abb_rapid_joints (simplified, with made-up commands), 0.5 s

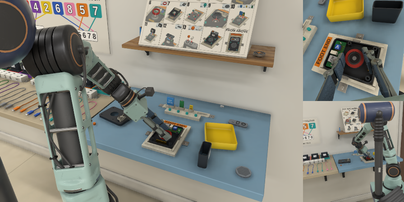R joints -75 13 -38 118 -42 55 110, 458 125 47, 47 -48 -74, -72 -69 0, 46. Torso joints 144. Base. Camera -148 -317 578, 68 56 -48, 63 -77 -1
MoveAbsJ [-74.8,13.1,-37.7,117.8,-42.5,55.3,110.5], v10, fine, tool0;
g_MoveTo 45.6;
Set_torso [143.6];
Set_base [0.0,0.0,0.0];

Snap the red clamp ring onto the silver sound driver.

MoveAbsJ [-74.3,14.6,-37.6,118.2,-42.2,53.6,111.0], v20, fine, tool0;
g_MoveTo 31.4;
Set_base [0.0,-0.1,0.0];
